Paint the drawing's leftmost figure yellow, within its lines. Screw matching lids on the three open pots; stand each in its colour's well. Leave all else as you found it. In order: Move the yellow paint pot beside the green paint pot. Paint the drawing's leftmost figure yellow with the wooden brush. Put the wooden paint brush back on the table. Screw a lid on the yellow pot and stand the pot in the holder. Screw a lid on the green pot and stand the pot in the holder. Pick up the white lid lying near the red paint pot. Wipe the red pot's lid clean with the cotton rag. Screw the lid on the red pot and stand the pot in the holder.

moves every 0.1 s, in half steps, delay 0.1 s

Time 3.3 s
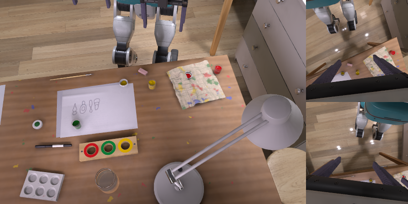C562 R436671452500600500599500484128e368616482 L507676424500600500599500484128e577628443

hold
B504500503
B514500512
B528501525
B541501536
L502502496 B551502544
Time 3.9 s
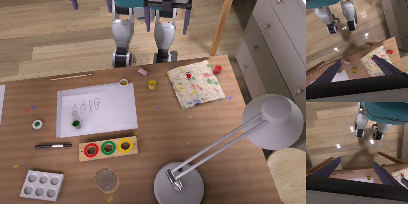C562 R440671439500600500600500491128e370616464 L513676415500600500600500491128e582628439

R501500497 B558502549
B560503552
B559503552
R501500502 L501500502 B555503548
B547502541
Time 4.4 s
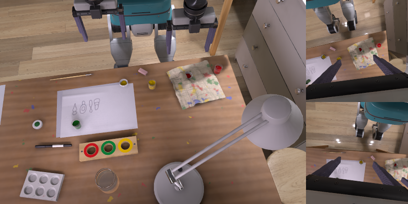C562 R457671400500600500599500510128e384616411 L533676391500600500599500510128e596628428

B536501532
B523501521
B510500509
L497498502
hold
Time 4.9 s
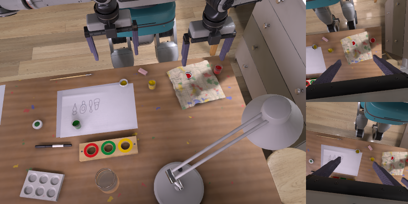C562 R465671387500600500599500517128e391616393 L541676383500600500599500517128e601628424

R498500501
hold
hold
R500500500500546500460 L488506500499486505460
R500500500500592500460 L477512500498470513460
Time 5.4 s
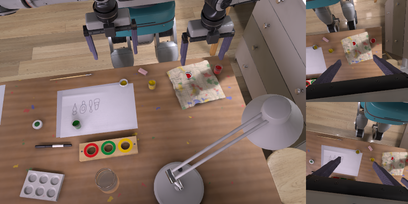C562 R464671387500600500600500503128e390615394 L540677383498600499598502521128e601628424

R500500500500606500460e499474514 L475516501500466516460
R500500500500606500500 L474516499500466516460
R500500500500608500500 L468520501502466515460
R500500500500608500460e500474516 L461522500502466515463
R500500500500608500460 L459524501502466515500
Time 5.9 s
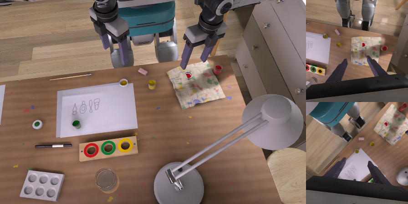C562 R464671387499600500555501416088e390608398 L531682383485599497585515551056e603632425

R500500500500608500460 L459524501505468516500
R500500500500608500460e501474518 L458524500506468518500
R500500500499606498460 L458524500506468518500
R501498502499606498461 L459522501506468515500
R500500500500608500500e505472520 L459524501508468516500
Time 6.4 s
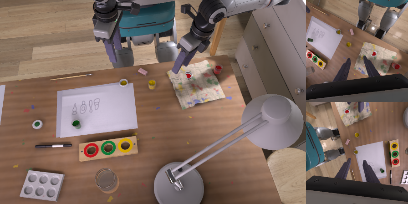C562 R464671388500600500458500409038e391602403 L520688384471596495562522576051e603636424

R500500500500608500500 L458524500508468516500
R500498500500608500500 L461524500509468518500e503514501
R500500500500608500500 L458522500510468517500
R500500500500608500500e513468525 L458524500510468517500
R500500500500608500500 L459524501512470516500
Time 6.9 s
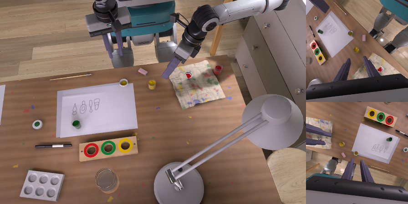C562 R464671387500600500401500490026e393594409 L508695383458591493532522592051e603641423

R500500500500608500500e511478519 L461524500513470518500
R500500500500608500500e507486512 L458522500513470518500
R496502500500602500500e499500503 L461522500513472518500
R475516505500572500500 L468520501516472519500
R452534510500540500500e451530504 L474516499516472519500
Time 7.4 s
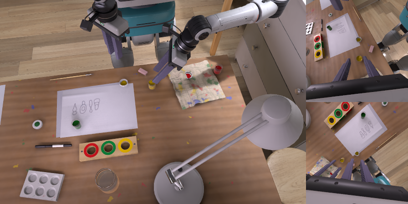C562 R462673388500600500431500573026e392591412 L497701384446584491502512599051e602647422

R433548512500526500500e431552502 L477512500517472518500
R420556515500522500500e419572504 L479512501516474516500
R416560515501522502500e414582512 L487508498509484511500
R416560515501522502500e416590522 L496502500
R416560515500522500500e420600534 L500498500500500500500
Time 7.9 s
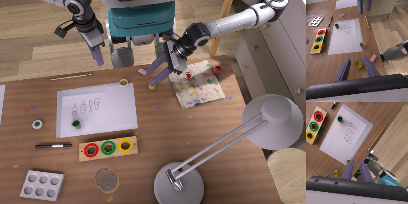C562 R441688392500600500450500586026e370611415 L493704384438578489483500599051e603652423

R414560516500524500500e425606547
R414558516501524502500e434602561
R416558515499522503500e446606570
R416560515499522503500
R416558515501524502500
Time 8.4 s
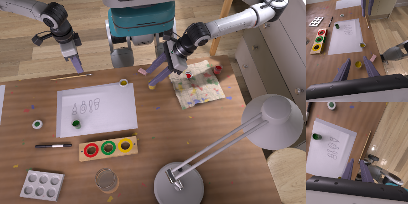C562 R418704396501600500470500595026e353641434 L493703383438578490483500599051e603651423

R428548513501524502500
R445536509499522503500
R470520504499512503500
hold
hold
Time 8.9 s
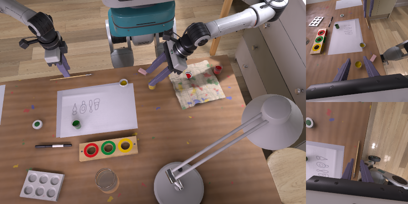C562 R406712398500600500485500599026e350652448 L493703384438578490483500599051e603651423

hold
R503518498 L497520502
R506534494 L494540501
R504532495 L496544500
R502522499 L500536500
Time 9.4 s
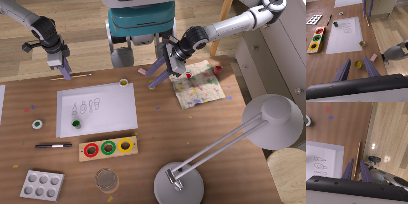C562 R407718397500600500484500599026e350651446 L492710384438578490484500599051e602654423

R500516500 L500528500
R500512500 L500522500
hold
R500502500 L500502500
hold
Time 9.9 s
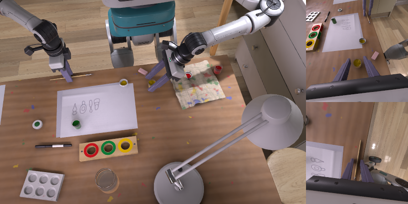C562 R407720397500600500484500599026e350651446 L492715384438578490484500599051e602657423

hold
R500500500500500500474 L500500500500500500476
hold
hold
hold
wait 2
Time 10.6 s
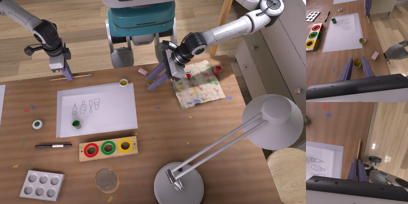C562 R407720397500600500484500599005e350651446 L492715384438578490484500599033e602657423

hold
hold
R502470496 L495474496
R508444490501500497500 L484450489
R518442480502500485500 L457460467e461474458
R527452467506500471500 L430484446
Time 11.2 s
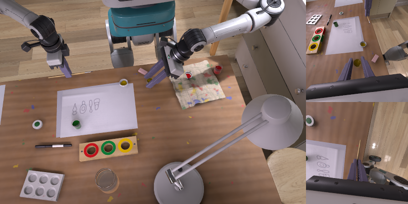C562 R409711395505600501484500599005e350650445 L488708380438578490484500599033e598653418

R530458461506500464500 L418496437
R532458460505500462500 L415498436
R532460460505500462500 L418498437
R532460460505500462500 L418498437
R534460459505502462500 L417500435
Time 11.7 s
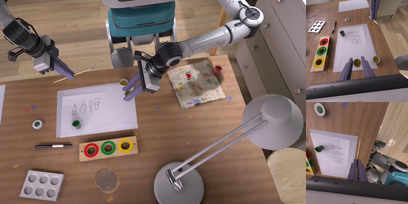C562 R418700384539592507484499599005e350648442 L465707363439578491484499599033e574654404

R534460459505502462500 L417500435
R534462459505500462500 L417500435
R532462460506500464500 L421502438
R532462460506500464500 L439512453
R532460460504502463500 L461524470
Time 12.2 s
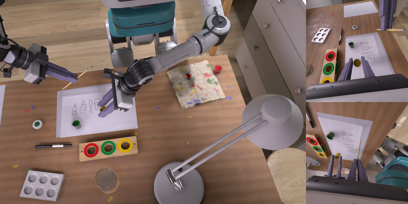C562 R427689373568572512484499599005e352643434 L444708347439578491484499599033e546655399

R531464465505502462500 L483528482
R526468470506500464500 L496528493
R523472472506500464500 L502524499
R519476477499498463500 L500516500
R511486487465482472500 L500510500
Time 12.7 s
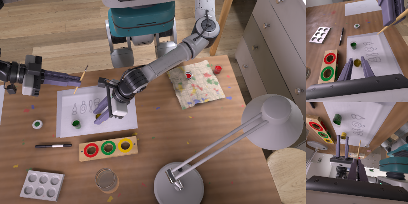C562 R434680365589543515483501599005e355641427 L442714345438578490483500599033e542658399

R504496495426466481500 L500506500
R501500502409458484500
R498500501407458485500
R500500500407458485500
R500500500406458486500
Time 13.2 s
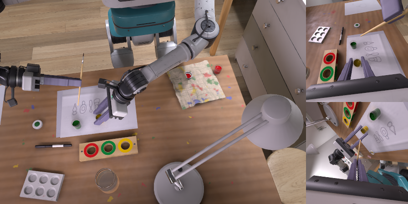C562 R434679364590541515459571556005e355643426 L442714345438578490484500599033e542659399

R500500500406458486500
R500500500406458484500e503496501
R500500500406456484500
R500500500406458486500
R500502500407458485500
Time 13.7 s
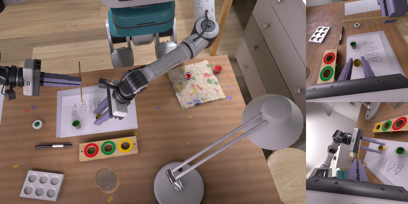C562 R434680364590541515467587463005e355643427 L442715345438578490483500599033e542659399

R500500500406458484500
R500500500406456484500 L500502500
R500500500406458486500
R500500500407458485500
R500500500413460487500
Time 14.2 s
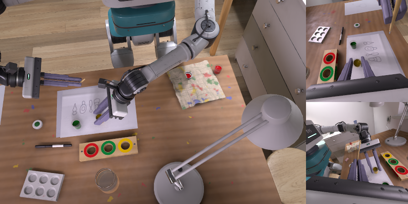C562 R434679364590541515505525403005e355644427 L442715345438578490484500599033e542659399

R499500498445474491500
hold
R502500499497500499500
hold
R500500500
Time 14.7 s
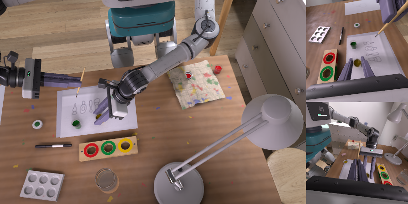C562 R434680364590541515516500401005e355645427 L442715345438578490484500599033e542659399

L500502500500500500518
hold
hold
hold
hold
hold
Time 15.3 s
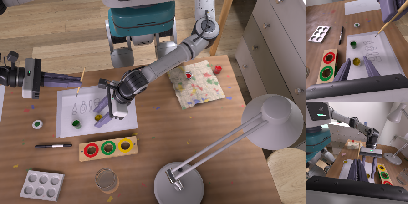C562 R434680364590541515516500401005e355645427 L442715345438578490483500599051e542659399

hold
hold
hold
hold
L498500501
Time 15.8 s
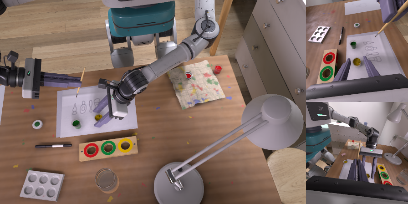C562 R434680364590541515516500401005e355645427 L442715345438578490483500599051e542659399

hold
hold
hold
R518504487 L501476502
R538506475 L506454506
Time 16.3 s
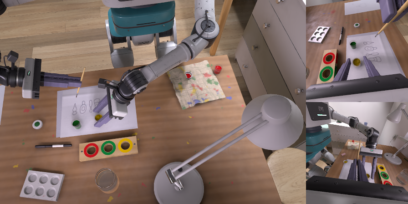C562 R436680363590540515516500401005e355645425 L442713346438578490484500599051e542658399

R555508463 L526460524
R566510454 L548482546
R572510452 L560506557
R568510455 L563520563
R555510463 L562526565
